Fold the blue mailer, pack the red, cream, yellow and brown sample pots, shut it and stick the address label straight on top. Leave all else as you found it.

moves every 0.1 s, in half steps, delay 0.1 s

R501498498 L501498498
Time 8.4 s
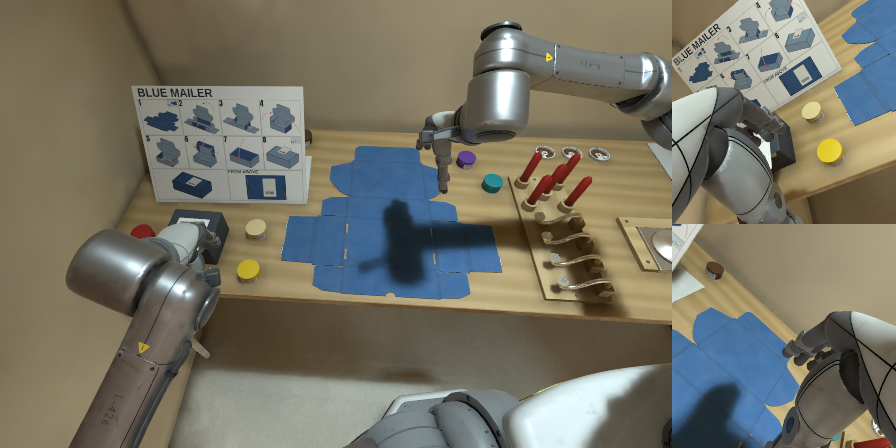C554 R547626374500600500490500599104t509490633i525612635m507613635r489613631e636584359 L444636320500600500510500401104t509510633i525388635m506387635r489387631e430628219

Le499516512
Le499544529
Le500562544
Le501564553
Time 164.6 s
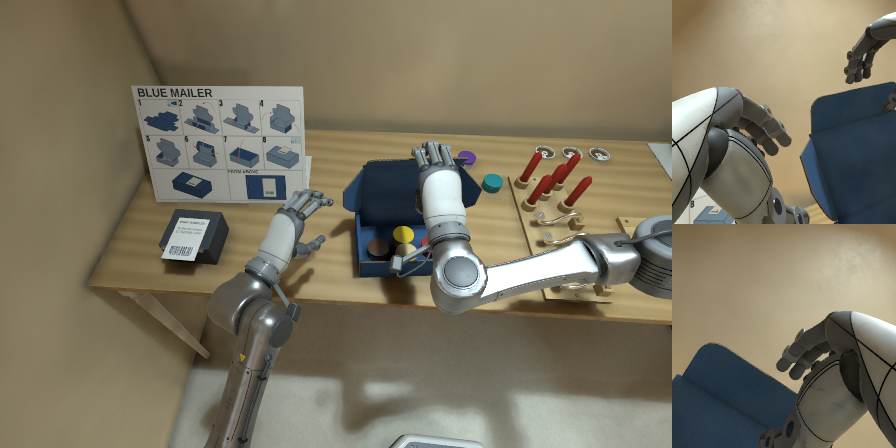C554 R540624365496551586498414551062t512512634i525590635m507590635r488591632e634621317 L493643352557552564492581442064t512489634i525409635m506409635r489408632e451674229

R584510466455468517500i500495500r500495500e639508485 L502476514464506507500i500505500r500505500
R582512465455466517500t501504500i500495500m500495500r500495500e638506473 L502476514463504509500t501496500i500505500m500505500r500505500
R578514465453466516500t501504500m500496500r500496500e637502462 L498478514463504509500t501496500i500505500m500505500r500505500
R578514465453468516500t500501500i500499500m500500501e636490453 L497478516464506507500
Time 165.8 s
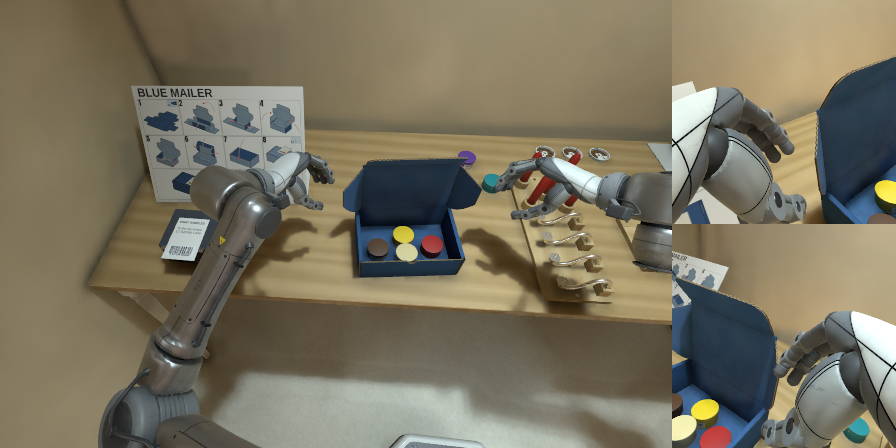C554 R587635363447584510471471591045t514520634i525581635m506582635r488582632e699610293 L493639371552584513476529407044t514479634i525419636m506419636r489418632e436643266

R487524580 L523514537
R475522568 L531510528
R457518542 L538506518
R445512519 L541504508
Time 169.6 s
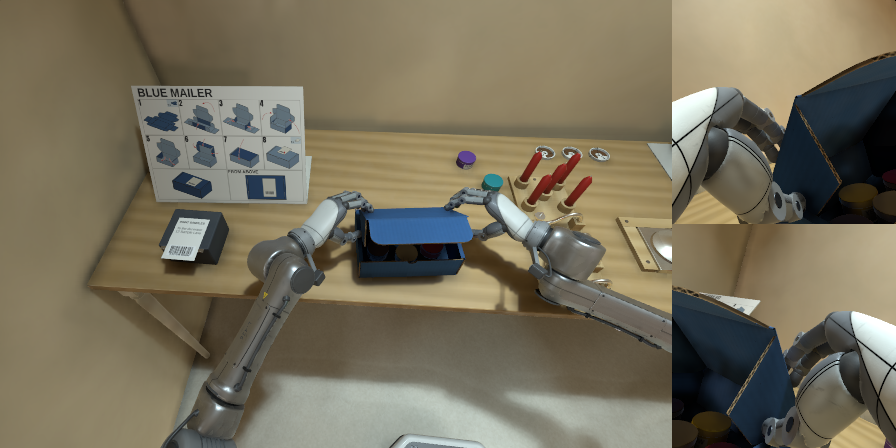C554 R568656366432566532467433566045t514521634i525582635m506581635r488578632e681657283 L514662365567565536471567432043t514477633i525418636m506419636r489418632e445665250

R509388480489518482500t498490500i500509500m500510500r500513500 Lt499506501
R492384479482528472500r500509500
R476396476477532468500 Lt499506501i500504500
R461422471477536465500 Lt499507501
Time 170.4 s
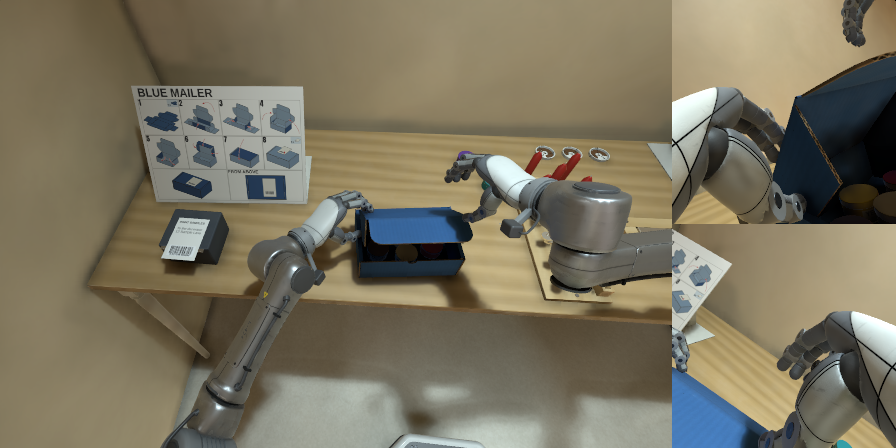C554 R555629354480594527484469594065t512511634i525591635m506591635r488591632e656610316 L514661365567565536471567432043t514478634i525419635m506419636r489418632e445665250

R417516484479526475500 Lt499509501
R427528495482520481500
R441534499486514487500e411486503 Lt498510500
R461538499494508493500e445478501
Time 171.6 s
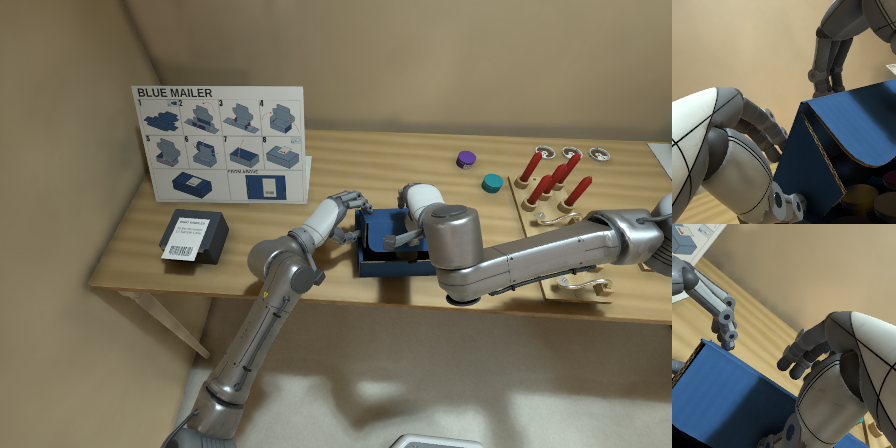C554 R537650358499597524497476597068t512507633i525591635m506591635r488591632e628608319 L514661365567565536471567432042t514478634i525422635m506419636r489418632e445665250

R502502501t501507501 Li500499500
Rt501508501 Lt498514500
hold
Rt501507500 Li500498500
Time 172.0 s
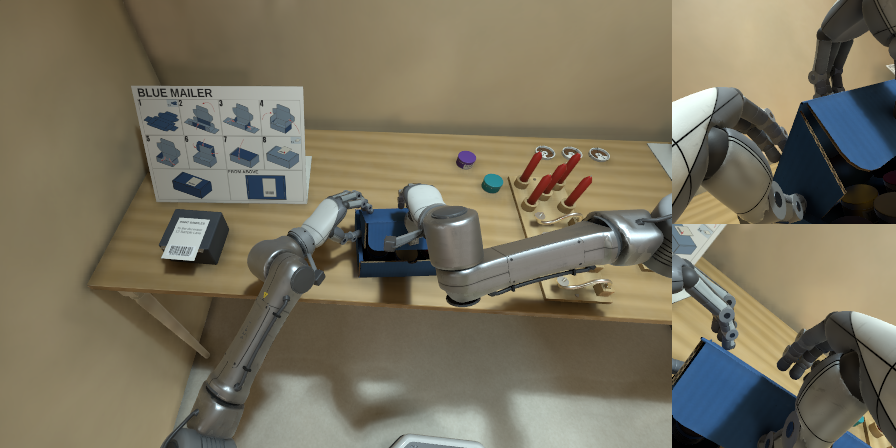C554 R537651357499597524497476597065t512510634i525591635m506591635r488591632e628609319 L514661365567565536470567432042t514478634i525421635m506419636r489418632e445665250

Lt498515501
Rt501507500
R500508504
R500522509 Lt497516500
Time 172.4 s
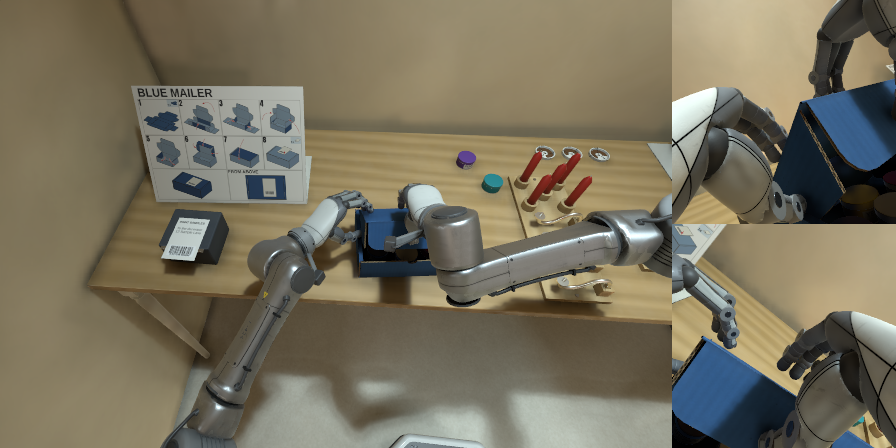C554 R537652358499597524497476597063t512512634i525591635m506591635r488591632e628609319 L514661365567565536470567432043t514478634i525419635m506419636r489418632e445665250

R499530506
R500532500
R502530496t501504499
R501526494t501503499 Lt497517500
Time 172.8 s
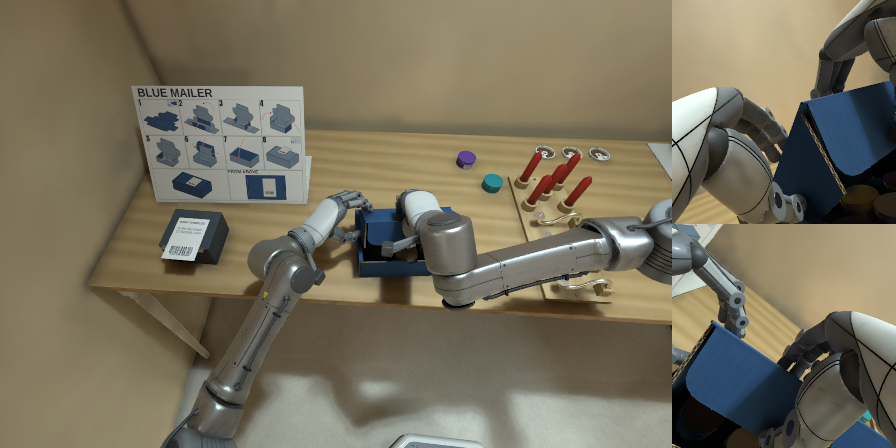C554 R537657358499597524497476597062t512513634i525592635m506592635r488591632e628613318 L514661365567565536471567432043t514478634i525419635m506419636r489418632e445665250

R502528492t500502499e496512498
R502530490t500502500i500498500
R503524493
R502516496m500497500 Lt497517500
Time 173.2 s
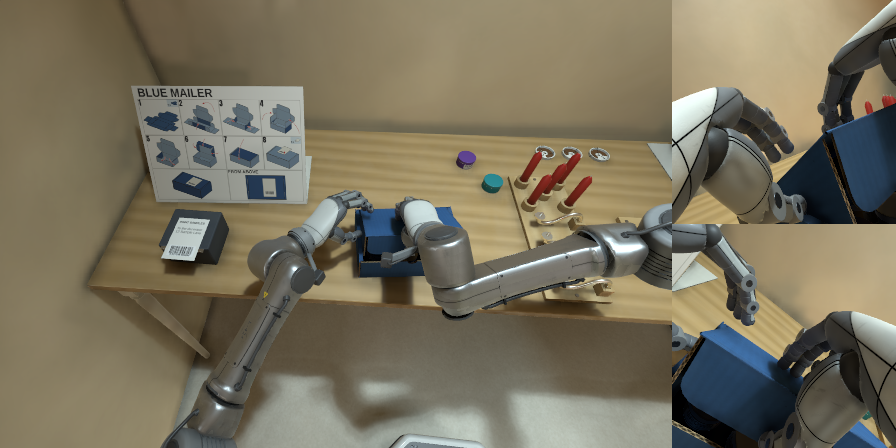C554 R537662356499597526497474597067t512510634i525592635m507594635r488591632e628615318 L514661365567565536471568432044t514479634i525419635m506419636r489418632e445665250

Rm500496501
Ri500498500 Lt497518500
Rt501505500i500499500r500502500
R500504496487500499500t501504501i500500501m500497501 L495496497
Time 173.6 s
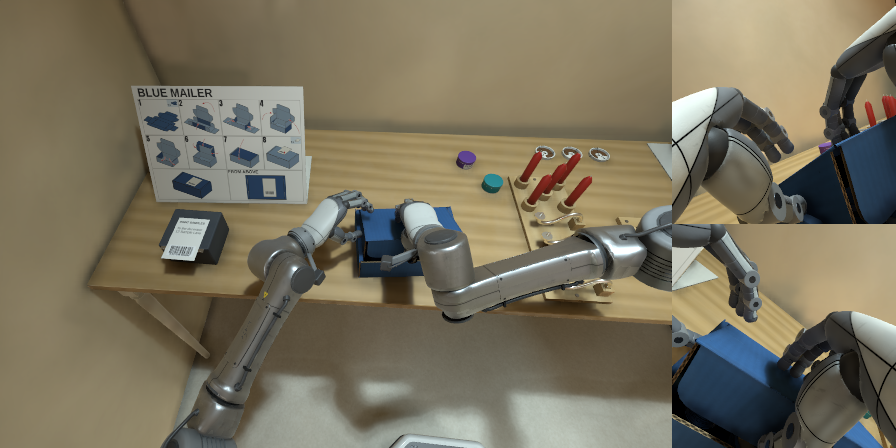C554 R537662356499597525497475597068t512509634i525592635m507593635r488592632e627615318 L514661365567565536471567432044t514479634i525419635m506419636r489418632e445665250

R498502486472500498500 L484480497
R494500480463498498500i501500500 L469466495
R493500477459498499500t500504500i500499500m500497500r500499500 L459456494t500498500
R496504480462500500500t500505499i500497499m500496499r500501500 L451452491t502487500
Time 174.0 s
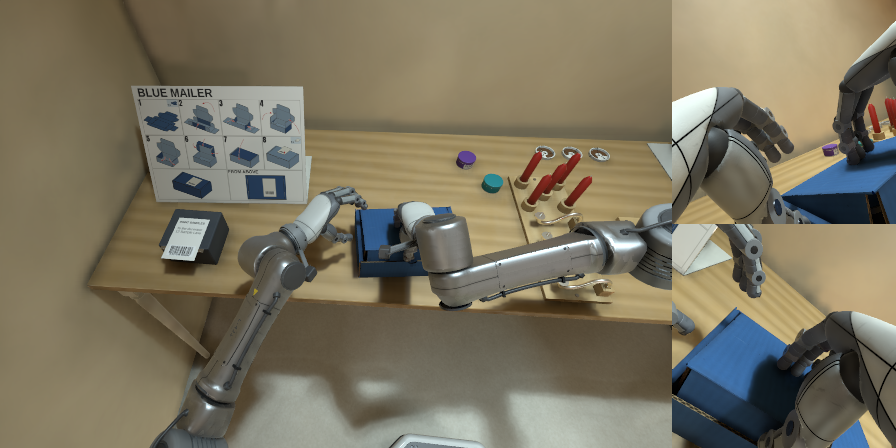C554 R536662352501600503497497600066t512512635i525592636m506596636r488593632e626615318 L507655365567566536470567432060t511495634i525419635m506419636r489418632e441661249

R500514487467500500500t500497499i500501499e492504498 L446452488t502485500
R503516495476500500500i500501500e496504498 L458464492
Re498500499
Rm501498500 L498496499
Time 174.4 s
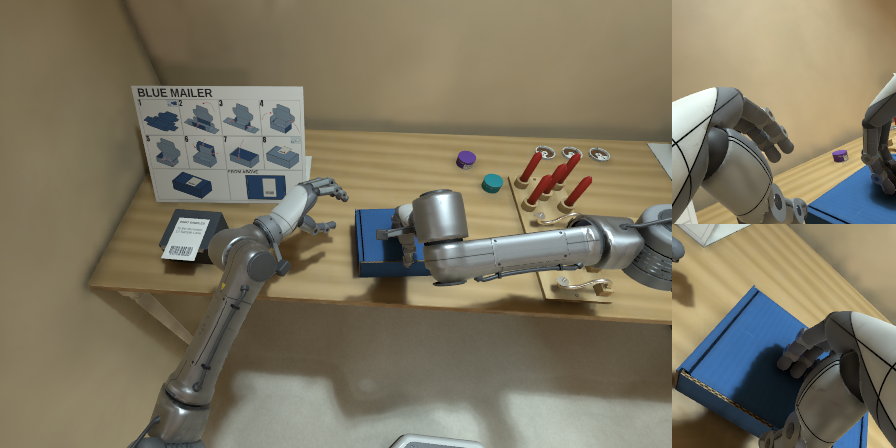C554 R535665350501599486497514599067t512510634i525593635m506593635r488594632e625615318 L499648363567566536471567432046t513481634i525419635m506419636r489418632e437656247

Ri500501500m501500500 Lt500499500
Rt500501500i499500500 Lt500500499m500501500r500501500
R505482498500498500500t501505500i500496500m500497500r500497500 L492474490500498500500t501497500i500503501m500504500r500504500
R511454501500496500500t501508500i500493500m499493500r500493500 L477438478502496501500t501496500i500504500m500506499r500505500
R520442505500486500500t502511500i500490500m499490500r500490500 L447442462505490504500i500505500r500505500
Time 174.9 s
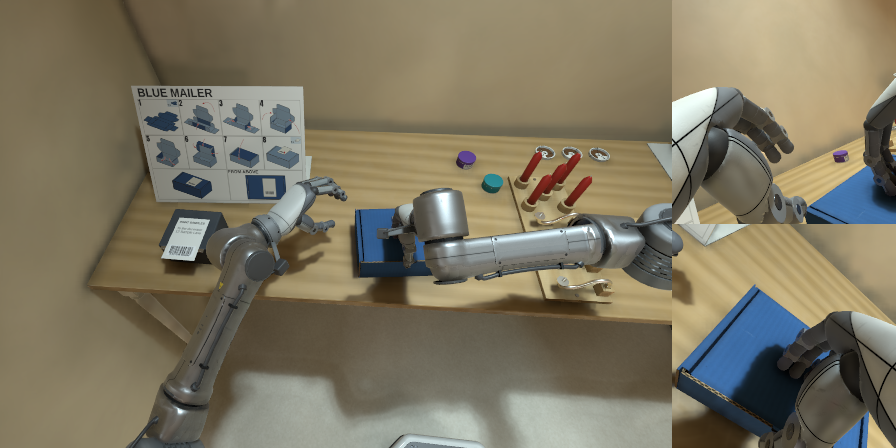C554 R536662350501599486496514599063t512512634i525590635m507591635r488592632e627612318 L497645362566565536471567432042t514479634i525420636m506421636r489420632e435653246

R532452512499470497500t502510500i500489500m500489500r500489500 L413480451509480509500t501496500i500506500m500505500r500506500
R540470518498458495500t500504500i500498500m500499500r500494500 L393512446511474509500t501496500
R543480522498454495500t501513498i500493499m500497499r500495500 L388524446512472512500
R545488523497452497500t500499500i500498500m500498500 L386528447512472512500t499500500
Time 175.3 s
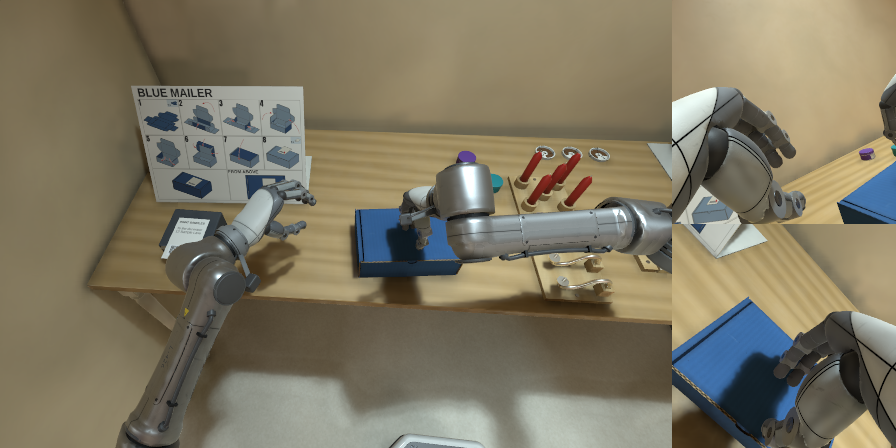C554 R544653354508599486469515594042t514524633i525581635m506582635r488581632e637607319 L474642352553566553478571433030t515473634i525427636m506427635r489427632e433652226

R545494523497450497500i500499500m500499500 L386530447512472512500t500496499i500504499m500502499
R543494522497450497500t500506499i500495499m500497500 L387530448512472512500t500499500i500501500m501500500
R543494522497452497500t500499501i500499500m500499501e537484497 L387532450512472512500i500501500
R545496523498452495500t500503500i500498500m500499500 L389536458510472511500t500496500i500502500m500501500
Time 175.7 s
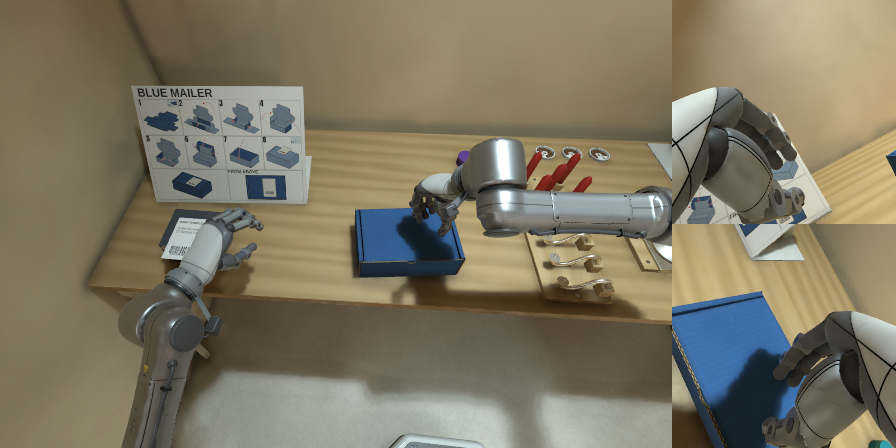C554 R553652359515598488440518578035t515527633i525576635m506579635r488579632e647605318 L452647343537565566485575435027t515472634i525429635m507428635r489427632e439657208

R545496521498450495500t499496501i500503501m500499500 L395542469509474509500t500499500i500499500m500499500
R545494521495450496500 L399548480509478509500
R545494523495450496500 L405550487507480508500m500499500
R543494522498450495500 L408552490507480508500
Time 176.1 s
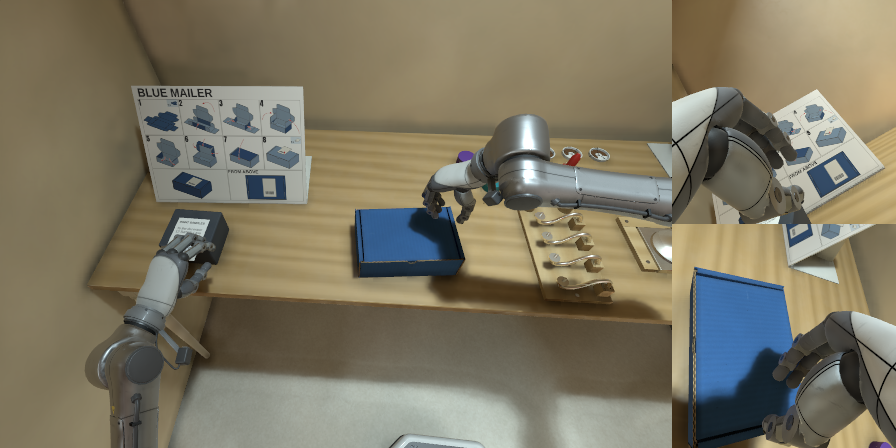C554 R562652364522597493416523550038t514524634i525578636m506578635r488579632e653602318 L428657337521561576491579439027t515471634i525428635m507427635r489427632e446665205

R544494520498452495500t500499500 L408550490507480508500
R534494513499464497500 L434536491504486506500
R515496505 L471514496
hold
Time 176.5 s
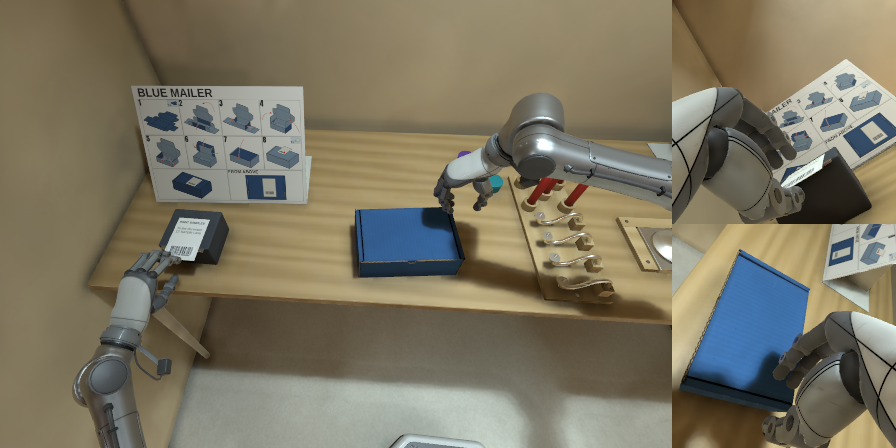C554 R570651369526597500406525522038t514524634i525578636m506578635r488579632e654601317 L411666336509559581494581442027t515471634i525428635m507427635r489427632e450670209

L501498498499498502500
hold
hold
L505502509
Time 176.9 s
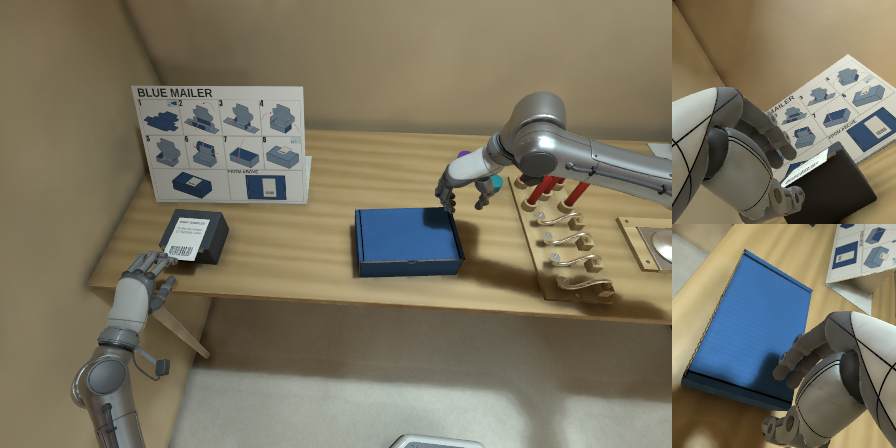C554 R570651368526597499406526523038t514523634i525578636m506578635r488579632e654601317 L411666336508559580494581441027t515471634i525428635m507427635r489427632e450670209

L506508525
L506510534500498500500e494504528
L506510536e494502528
L505506531502498501500e496502529
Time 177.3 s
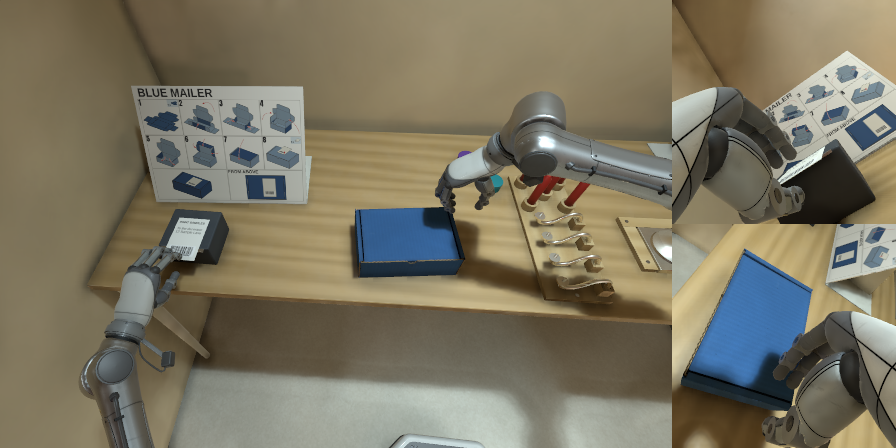C554 R570651369526597499406526523038t514523634i525578636m506578635r488579632e654601317 L412668343508559580495581441027t515471634i525428635m507427635r489427632e449671214

L505502527e496502527
R503498497 L505498518
L503498508
hold
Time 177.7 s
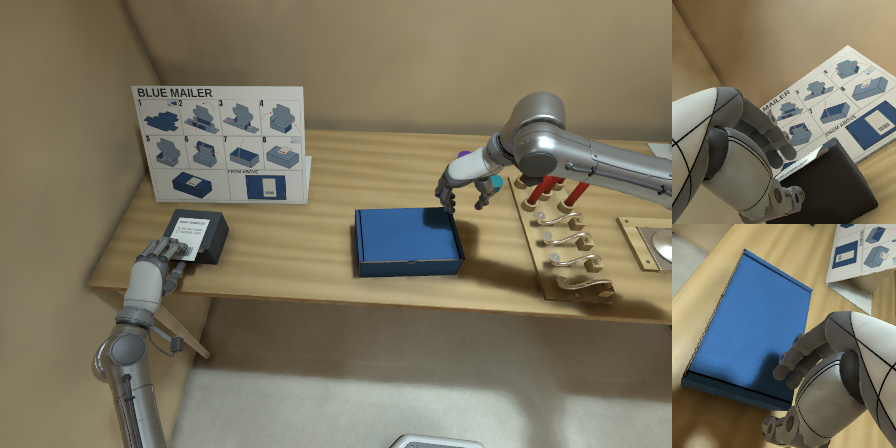C554 R570651369526597499406526523038t514523634i525578636m506578635r488579632e654601317 L412669348507559581495581442027t515471634i525428635m507427635r489427632e449671218

hold
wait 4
L502496496
hold
hold
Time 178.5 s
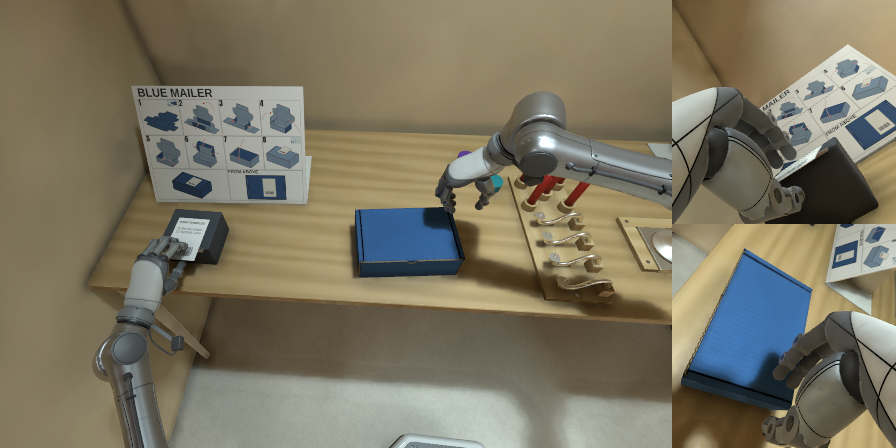C554 R570651368526597499406526523038t514523634i525578636m506578635r488579632e654601317 L412669347507559581495581442027t515471634i525428635m507427635r489427632e449671217

Lt500501500r500501500
Lt500497500i500504500m500504500r500504500
Lt501496500i500505500m500505500r500505500
Li500505500m500505500r500506500
Lt500497500i500505500m500505500r500506500
Lt500497500i500505500m500505500r500506500
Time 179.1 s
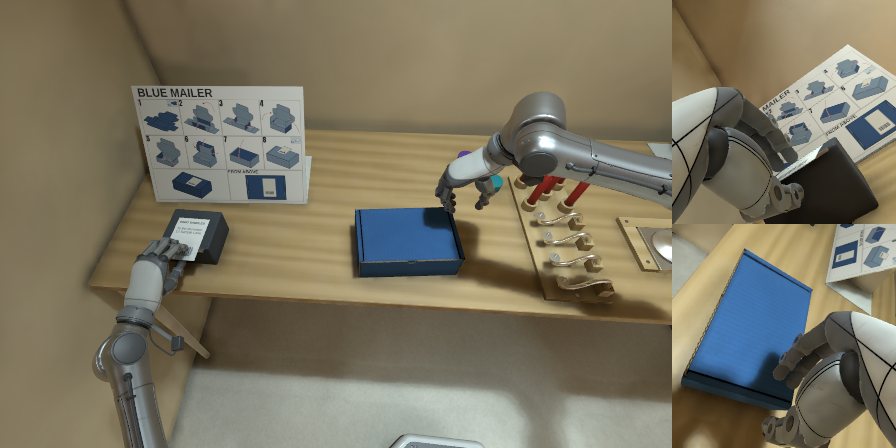C554 R570651368526597499406526523038t514523634i525578636m506578635r488579632e654601317 L412669347507559581495581442019t516467634i525433635m507432635r489433632e449671217

Li500505500m500505500r500506500
Lt500497501i500506500m500505500r500506500
Lt500497501i500506500m500505500r500506500
Lt501496500i500506500m500505500r500505500
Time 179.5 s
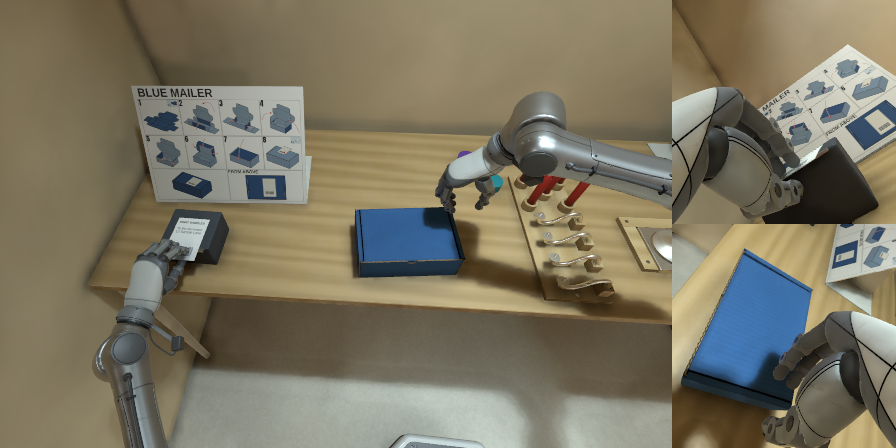C554 R570651368526597499406526523038t514523634i525578636m506578635r488579632e654601317 L412669347507558581495581442009t516464634i525439636m507438635r489441632e449671217

Lt501494500i500500499m500500499
Lt501494500m500499499
Lt500499500i499503499m500502500
Lt501492497i499510498m500504499r500503499
